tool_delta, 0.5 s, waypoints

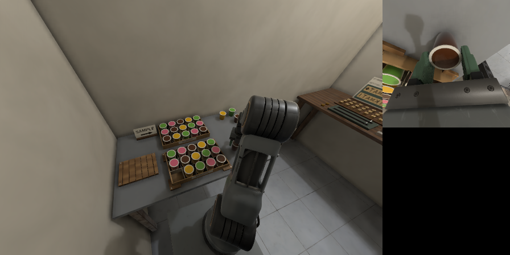R 267 597 474, 0 100 0, 90 0 -43, 50. Camera 662, 0 70 72, 100 0 0

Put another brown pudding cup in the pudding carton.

R458470426500500500498
